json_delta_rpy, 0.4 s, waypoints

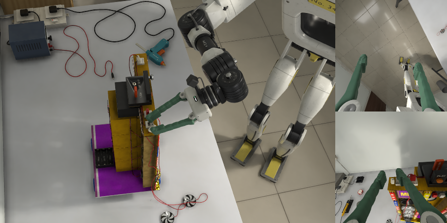R 837 -287 540, 72 -58 -38, -64 -77 -2, 27. L 566 477 713, 4 0 -100, 0 -100 0, 124. Camera 1373 29 1580, -48 -25 -84, -53 85 5

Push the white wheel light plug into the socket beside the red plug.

{"right": {"position": {"x": -1.7, "y": -1.0, "z": -8.4}, "rotation": {"roll": 3.0, "pitch": -1.2, "yaw": -0.5}, "grip": 0.19}, "left": {"position": {"x": 0.1, "y": 0.2, "z": -0.1}}}
